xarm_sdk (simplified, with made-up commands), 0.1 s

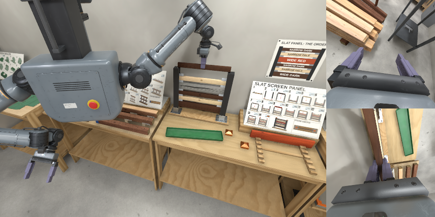R 377 -624 421, 0 -1 -100, -93 38 -1, 15. L -190 273 131, -78 22 -59, 11 97 22, 94. Base. Camera -662 -333 840, 81 -1 -58, -4 -100 -4
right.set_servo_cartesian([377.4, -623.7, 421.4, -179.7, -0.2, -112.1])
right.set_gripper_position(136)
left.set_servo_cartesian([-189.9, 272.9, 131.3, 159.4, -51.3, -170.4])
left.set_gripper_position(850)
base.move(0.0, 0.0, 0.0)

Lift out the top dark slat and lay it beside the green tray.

right.set_servo_cartesian([358.5, -621.2, 432.4, -179.7, -0.2, -112.3])
right.set_gripper_position(4)
left.set_servo_cartesian([-190.0, 273.0, 131.3, 159.4, -51.3, -170.4])
base.move(0.2, 0.1, 0.0)
